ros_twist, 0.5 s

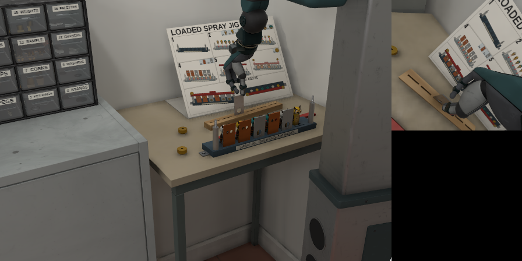R 503 100 92, -20 -15 -97, 91 33 -24, 6, tips 21 20 125, 21 47 120, 5 35 72. Base. Camera -722 516 551, 89 -20 -42, -23 -97 -2

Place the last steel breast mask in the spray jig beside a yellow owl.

twist: {linear: {x: -0.003, y: 0.001, z: -0.027}, angular: {x: 0.00, y: -0.02, z: 0.00}}
gripper: {position: 0.006}
thumb: {thumb_x: 0.000, thumb_y: 0.000, thumb_z: 0.000}
index: {index_x: 0.000, index_y: 0.000, index_z: 0.000}
middle: {middle_x: 0.000, middle_y: 0.000, middle_z: 0.000}
cmd_vel: {linear: {x: 0.000, y: 0.000}, angular: {z: 0.000}}
